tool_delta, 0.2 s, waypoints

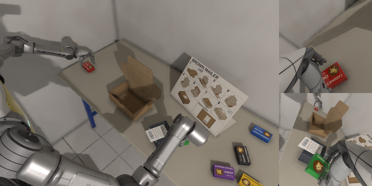R 181 895 509, 2 100 -1, -24 1 97, 52, tips 13 15 134, 25 83 135, 7 84 136, -11 80 131. L -428 992 1237, 0 100 -1, -76 0 -65, 84, tips 11 -3 134, 24 -104 137, 6 -102 135, -12 -103 131. Base. Camera 1890, -1 73 68, 100 1 0

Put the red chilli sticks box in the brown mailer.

R607601473499501476486t500521496i499489498m500494499r500498500 L499500524500500500488t502491500i501492497m500511500r500511500 B500500500
